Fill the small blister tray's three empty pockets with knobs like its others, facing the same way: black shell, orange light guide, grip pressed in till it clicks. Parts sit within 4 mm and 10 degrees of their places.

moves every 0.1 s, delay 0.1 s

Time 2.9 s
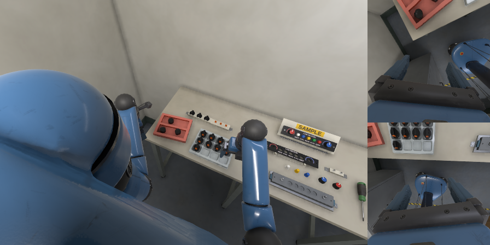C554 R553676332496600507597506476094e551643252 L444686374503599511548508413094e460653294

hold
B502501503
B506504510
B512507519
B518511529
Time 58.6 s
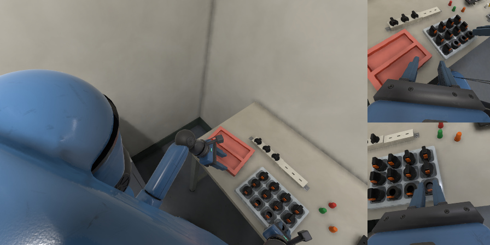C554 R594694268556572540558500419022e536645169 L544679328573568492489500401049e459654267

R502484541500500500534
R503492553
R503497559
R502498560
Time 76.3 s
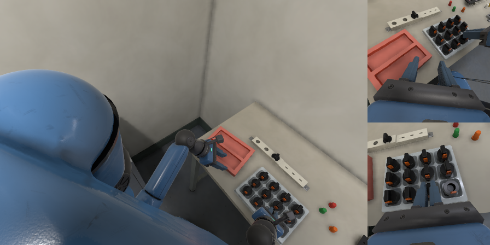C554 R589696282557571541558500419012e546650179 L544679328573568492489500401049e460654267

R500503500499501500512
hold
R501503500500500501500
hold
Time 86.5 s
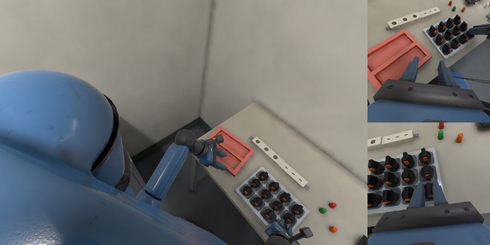C554 R597697270557572540558500419024e535647172 L544679328573568492489500401049e459654266

R500489500
R499479494
R497468486
R496468474
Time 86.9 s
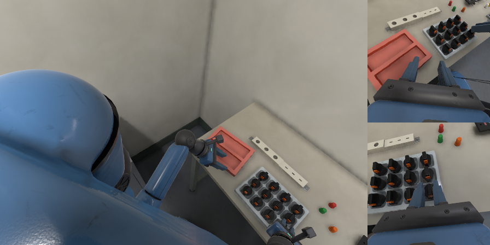C554 R597692269556572540558500419024e535646171 L544679328573568492489500401049e459654266

R495477463
R494485462
R495491470
R497494481
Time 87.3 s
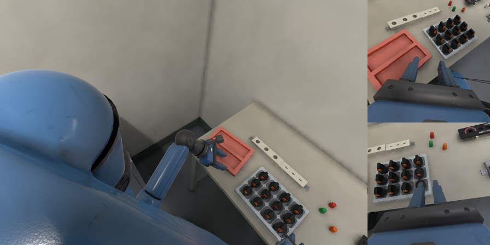C554 R595681256556572540559500419024e524638161 L544679328573568492489500401049e459654267

R499497489
R500499495
R500500498
hold
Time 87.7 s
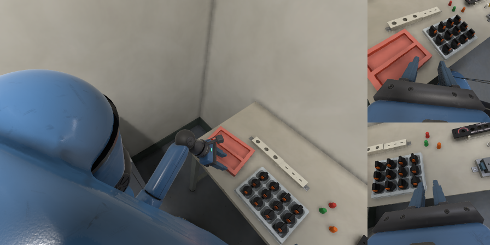C554 R594679249556572540558500419024e517634159 L544679328573568492489500401049e459654266

hold
hold
hold
hold
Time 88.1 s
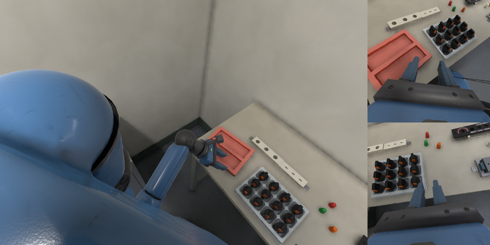C554 R594679249557572540558500419024e517633159 L544679328573568492489500401049e459654267

hold
hold
hold
hold
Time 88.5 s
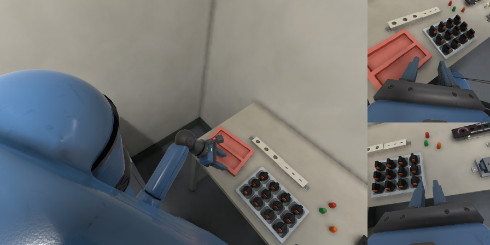C554 R594679249557572540558500419024e517634159 L544679328573568492489500401049e459654266

done
